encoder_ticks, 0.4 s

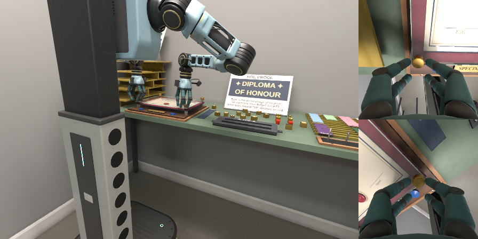R joints 43 47 -69 123 -120 91 22, 337 -130 872, -6 5 -100, -67 -74 0, 27, tips 19 -21 131, 19 21 131, -19 21 131, -19 -21 131. L joints 66 57 -94 125 -110 80 -19, 332 178 872, -8 0 -100, 1 -100 0, 27, tips 18 21 131, 19 -22 131, -19 -21 131, -19 22 131. Torso joints 750. Base. Camera -515 -559 1074, 85 45 -29, 47 -88 2
2533,2582,1258,3446,678,3084,2293,27,19,-21,131,19,21,131,-19,21,131,-19,-21,131,2802,2694,977,3467,794,2953,1830,27,18,21,131,19,-22,131,-19,-21,131,-19,22,131,750,0,0,2048

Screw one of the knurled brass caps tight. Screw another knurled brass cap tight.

2627,2602,1157,3445,710,3084,1592,27,19,-21,131,19,22,131,-19,22,131,-19,-22,131,2741,2697,1038,3468,763,2923,2528,27,18,21,131,19,-22,131,-19,-21,131,-19,21,131,751,0,0,2048
